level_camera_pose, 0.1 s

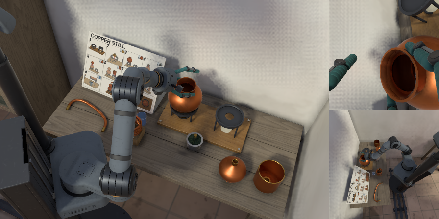R 125 1157 1011, 71 56 43, 20 43 -88, 104. Base. Camera 2121, 1 80 59, 100 -1 0
R531789503571556543520543412104 B500500500

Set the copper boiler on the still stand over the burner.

R531791502570556543520543412095
